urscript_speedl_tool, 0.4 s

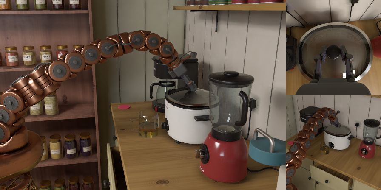R 227 350 1276, 61 79 7, 12 0 -99, 42. Camera 588, 0 29 96, 100 1 0

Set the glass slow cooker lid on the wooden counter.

speedl(in_tool([0.028, 0.001, -0.039, 0.00, 0.00, 0.00]), a=5)
rq_move(166)
